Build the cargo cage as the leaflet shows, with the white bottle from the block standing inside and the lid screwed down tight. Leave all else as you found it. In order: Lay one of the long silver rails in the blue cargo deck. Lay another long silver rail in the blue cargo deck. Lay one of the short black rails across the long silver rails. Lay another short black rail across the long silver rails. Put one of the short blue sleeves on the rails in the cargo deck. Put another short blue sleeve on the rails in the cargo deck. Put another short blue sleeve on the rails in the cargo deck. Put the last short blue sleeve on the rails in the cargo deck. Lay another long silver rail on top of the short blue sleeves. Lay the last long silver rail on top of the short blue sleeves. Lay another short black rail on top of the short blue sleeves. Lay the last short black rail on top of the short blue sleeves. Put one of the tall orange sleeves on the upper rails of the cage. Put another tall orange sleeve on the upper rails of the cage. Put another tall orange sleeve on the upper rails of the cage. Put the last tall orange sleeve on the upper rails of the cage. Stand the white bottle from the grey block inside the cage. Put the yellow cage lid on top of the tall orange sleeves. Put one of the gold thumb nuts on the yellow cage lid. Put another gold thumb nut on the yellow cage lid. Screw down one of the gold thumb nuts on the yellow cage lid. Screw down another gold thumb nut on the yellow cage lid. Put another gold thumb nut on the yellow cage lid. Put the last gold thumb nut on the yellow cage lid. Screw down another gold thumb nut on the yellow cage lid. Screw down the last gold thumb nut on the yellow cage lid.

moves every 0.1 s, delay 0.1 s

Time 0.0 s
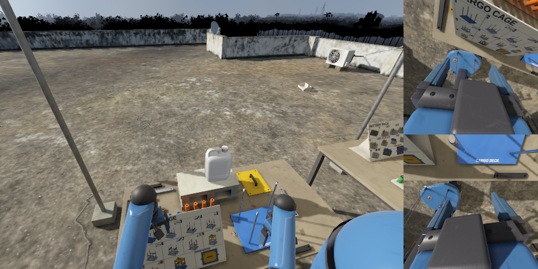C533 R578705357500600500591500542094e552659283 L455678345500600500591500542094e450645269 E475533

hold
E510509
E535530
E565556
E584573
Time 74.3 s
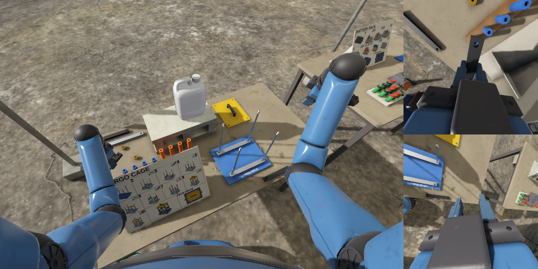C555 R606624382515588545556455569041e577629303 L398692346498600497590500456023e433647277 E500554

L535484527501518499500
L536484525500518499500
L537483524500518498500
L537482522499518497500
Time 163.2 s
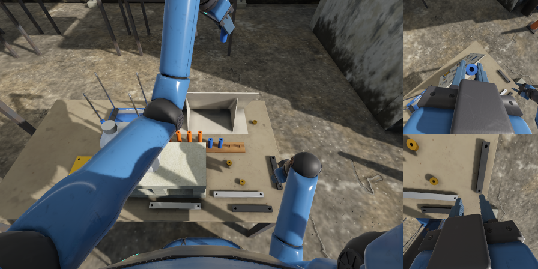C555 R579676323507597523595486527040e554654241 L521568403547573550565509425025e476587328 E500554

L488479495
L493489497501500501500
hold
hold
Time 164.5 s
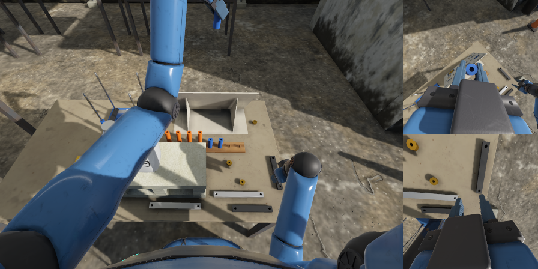C555 R579676323507597523595486527040e554654240 L515557400546573551564512424025e475581330 E500554

B500513500
B500526499
B500538499
B500548499
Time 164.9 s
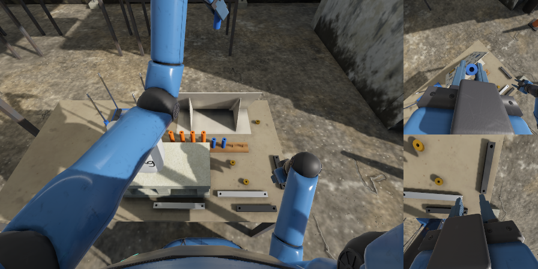C555 R578676323506597523595487527040e554654241 L515557400546573551564512424025e474581330 E500554

B500555498
B500557498
B500555498
B500551498
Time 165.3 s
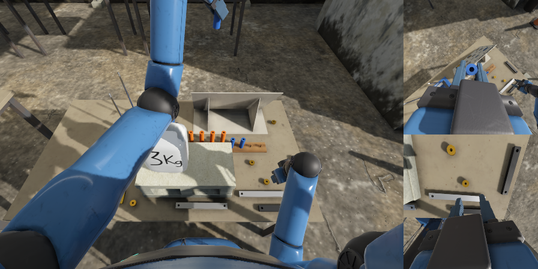C555 R580675323507597523595486527040e558654241 L515556400547572551564512424025e479581330 E500554

B500543499
B500532499
B500519499
hold
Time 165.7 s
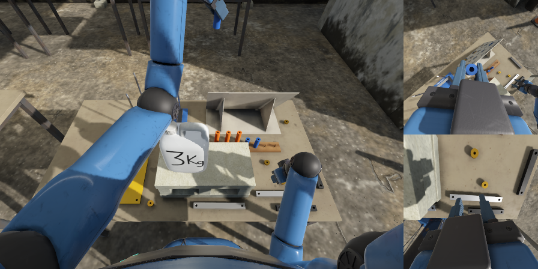C555 R580675323508597523595486527040e557654241 L515556400547572551564511424025e477581330 E500554

hold
hold
hold
hold
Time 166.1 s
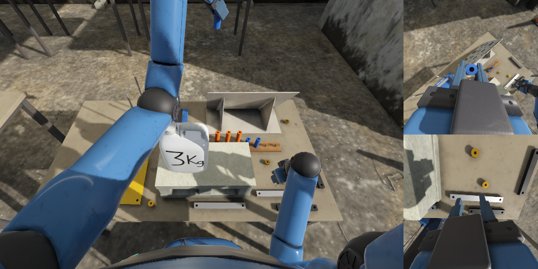C555 R579676323507597523595487527040e552654240 L515557400546573551564512424025e473581330 E500554

hold
hold
hold
hold
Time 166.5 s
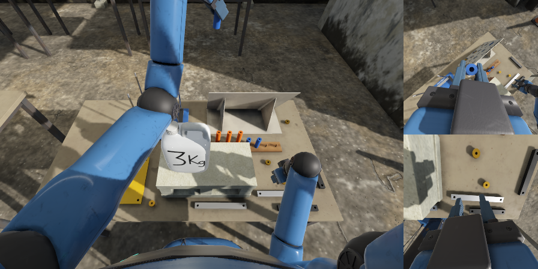C555 R580676323507597523595486527040e554654241 L515556400547572551564512424025e475581330 E500554

hold
L491506501498500501500
L482512502497499502500
L477516505497498502500
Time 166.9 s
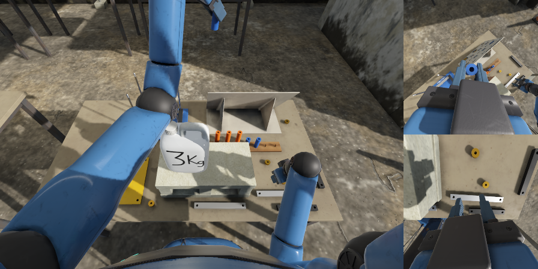C555 R579676323507597523595487527040e553654241 L514558401546573550564512424025e473582330 E500554

L474519507497498502500
L471523508496497502500
L469526508496496501500
L468531507495497500500
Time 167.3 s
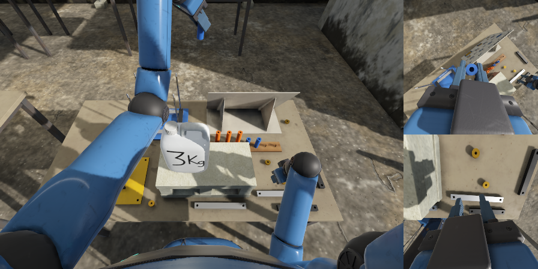C555 R579676323507597523595487527040e554654240 L503566403542577548567510426025e467586331 E500554

L467535504494498499500
L468538501493498498500
L470538498494499497500
L471538494496501498500
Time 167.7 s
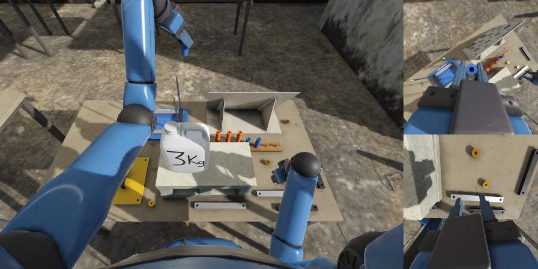C555 R579676323507597523595487527040e554654240 L487584405542581542570501428025e458595329 E500554

L471537491498502499500
L474537491501500499500
L478537494503499498500
L485536498505498498500
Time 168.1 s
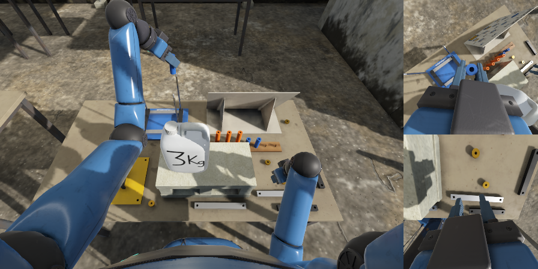C555 R579676323507597523595487527040e554654240 L475600402544580541569499428025e449609324 E500554

L492533501506498498500
L498529501504498498500
L501524500502498498500
L503519499
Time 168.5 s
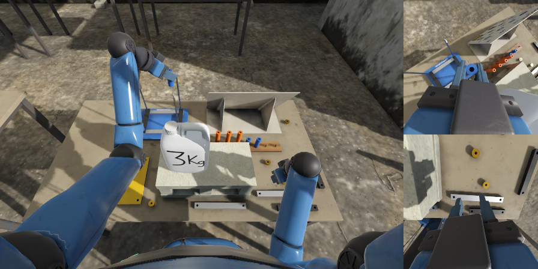C555 R579676323507597523595486527040e554654241 L472614402546576547571501430025e446621315 E500554

L503515498
L502509498
L501505499499500500500
hold
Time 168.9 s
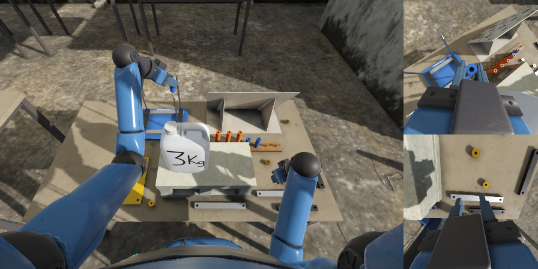C555 R579676323507597523595486527040e554654241 L473620402546575547571501430025e447626311 E500554

hold
hold
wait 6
L499503499500501499500
L498505499
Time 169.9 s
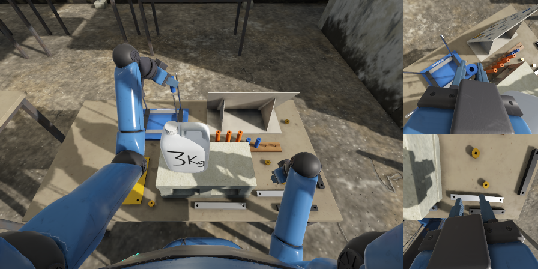C555 R579676323507597523595486527040e554654241 L473620402546576547571500430025e447625311 E500554

L498504500
L499502500
hold
L500501500
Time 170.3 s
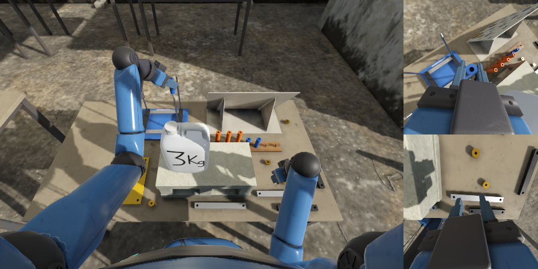C555 R579676323507597523595486527040e554654241 L472622402547575546571499429025e446626311 E500554

L500502500
L500503499
L500504499
L500504500
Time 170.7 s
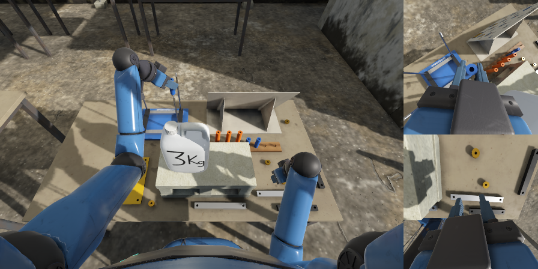C555 R579676323507597523595486527040e554654241 L472623402547575546571500429025e446627310 E500554

L500505500
L500504500
L500502500
hold
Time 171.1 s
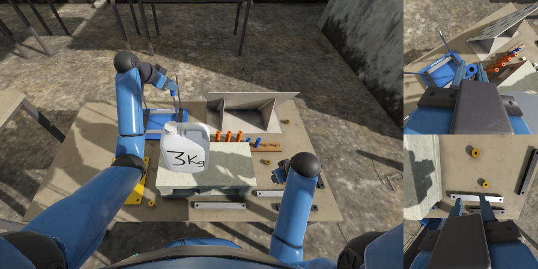C555 R579676323507597523595486527040e554654241 L472625402547575546571500429025e446627309 E500554

L500500499
hold
L500500500
L500506500
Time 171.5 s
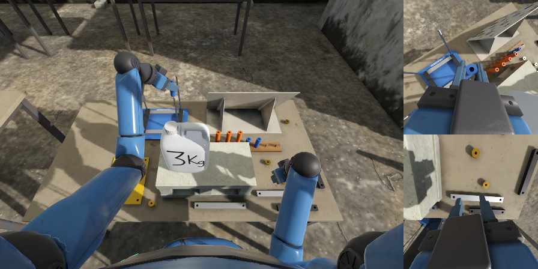C555 R579676323507597523595486527040e554654241 L472626402547575546571500429025e446628309 E500554

L500512500
L500520500
L500527500
L500535499
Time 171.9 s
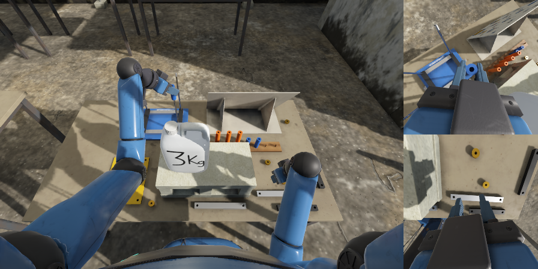C555 R579676323507597523595486527040e554654241 L472633402547575546571499429025e446630307 E500554

L499541499
L499543500
L500543500
L500543499
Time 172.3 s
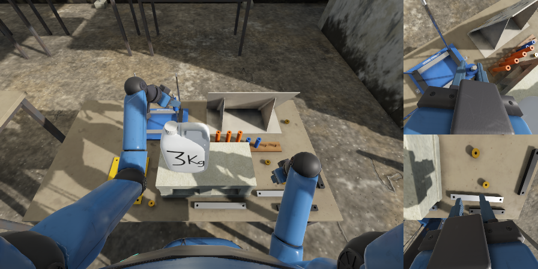C555 R579676323507597523595486527040e554654241 L472651402547575546571499429025e446635301 E500554

L500543499
L500544499
L500543500
L500539500
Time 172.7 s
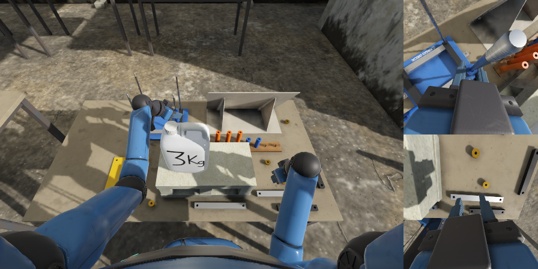C555 R579676323507597523595486527040e554654241 L472670402547575546571499429025e446639296 E500554

L499535500
L499528499
L500521499
L500514499
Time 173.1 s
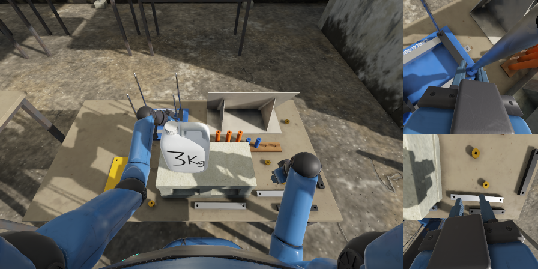C555 R579676323507597523595486527040e554654240 L472684402547575546571499429025e446640294 E500554

L500508499
L500503500
hold
hold
L500501500500500500514
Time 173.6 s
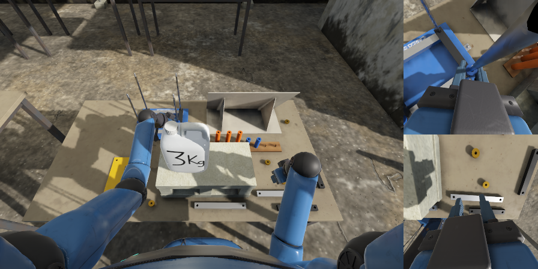C555 R579676323507597523595486527040e554654241 L472688402547575546571500429025e446640295 E500554

L500501500500500500513
hold
hold
hold
hold
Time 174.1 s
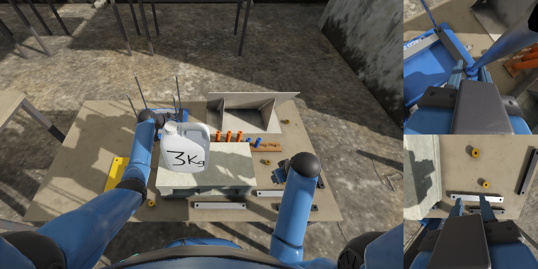C555 R579676323507597523595486527040e554654240 L472688402547575546571500429038e446640294 E500554

R501501504500498500503 L498494497
R502503512499495501500 L494486494499500500500
R503504520499492502500 L489479491
R504504524499490502495 L485472489499499501500
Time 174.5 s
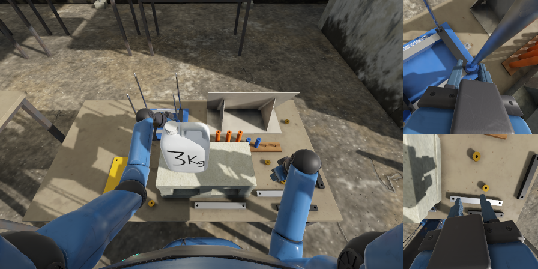C555 R580677326505597523594488533043e555654243 L470684400547576546571499429038e446640293 E500554

R505503527499487502500 L478478484499497501500
R507501528500486503500 L468495479498494500500
R508498528500485504500 L461511476497493499500
R508496527501483504500 L460519474497492499500
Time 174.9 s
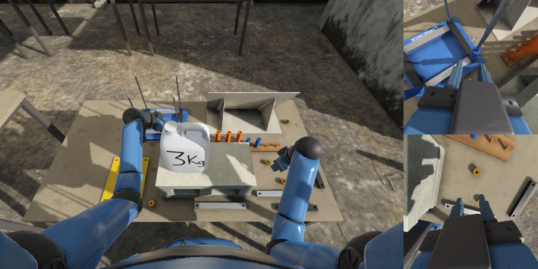C555 R583678338496598522586492550038e559654255 L459678392543577547575498434038e443644287 E500554

R507496526502482504500 L461521472497491499500
R506497524501483505500 L463521471497491500500
R504498524501483505500 L466519470497492500500
R502499526501483505500 L471518471497492499500
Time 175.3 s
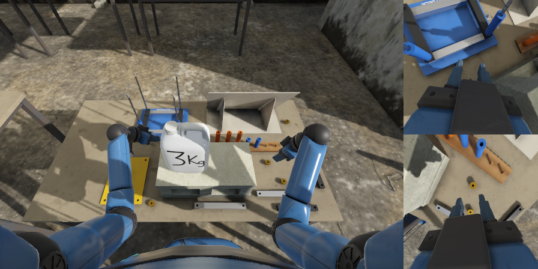C555 R585677348485597521572496569038e565651268 L444686381538578549582495443038e440649275 E500554

R499499528501483505500 L476515475498493499500
R496497531502483506500 L482511480498494500500
R493494534503484506500 L489507486499496500500
R493491536504484506500 L495503494
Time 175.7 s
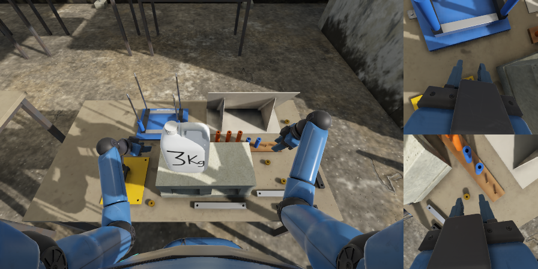C555 R585676363470594516549500587038e571645281 L432693369534580550588492454038e440652266 E500554

R492490534505484507500
R490491530505485508500
R488497524505486509500
R485505516504487509500
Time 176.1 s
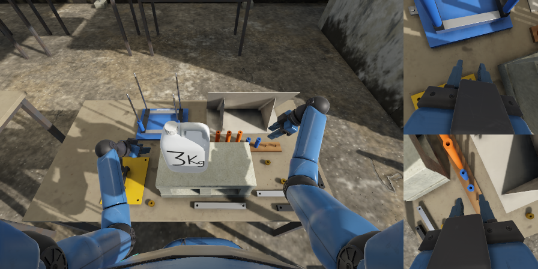C555 R580672377456589513526499596038e576636295 L432694368533580550588492454038e440652264 E500554

R483512508502488509500
R482516503501489509500
R482517500500491508500
R483516498500493507500
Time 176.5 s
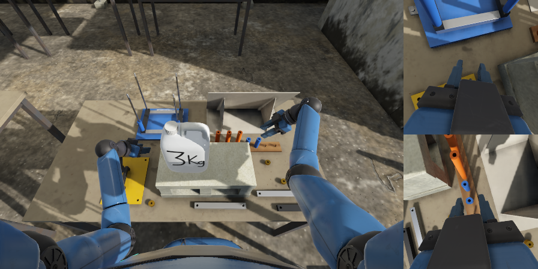C555 R573678380442581506509499600038e578631302 L432694369533580550588492454038e440652264 E500554

R486513497500495506500
R489511496500496505500
R492508497500497504500
R495505498
